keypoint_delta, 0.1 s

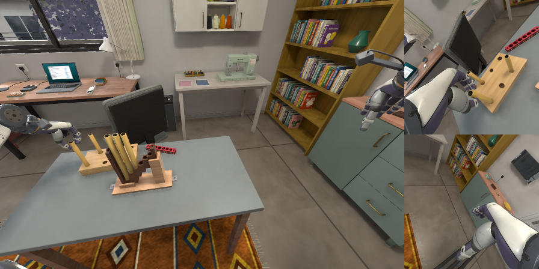R 496 240 384, 0 100 0, 69 0 72, 96, tips 15 -12 123, 21 106 124, 4 106 125, -13 107 122, -28 104 102. L -558 425 479, 0 100 0, -15 0 -99, 21, tips 15 -29 125, 24 -65 125, 6 -64 126, -10 -40 66, -22 -39 60. Base. Camera 1360, 0 61 79, 100 0 0

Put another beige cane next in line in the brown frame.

R500500500 L500507500501500508499500492t500497500i500504500m500505500l500500500 B500500500
